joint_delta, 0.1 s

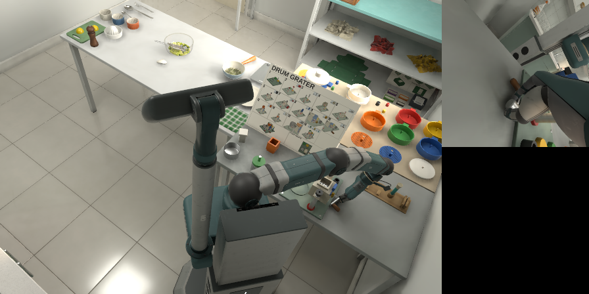R joints 81 80 43 96 157, 139 -533 870, 22 11 -97, -44 90 0, 11, tips 15 28 124, 15 62 125, 7 44 65. Torso joints 734. Base. Camera -472 267 2150, 60 -19 -78, -21 -98 7

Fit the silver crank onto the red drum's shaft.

R505440578456478489t501519494i503481493m500501498 B500500500
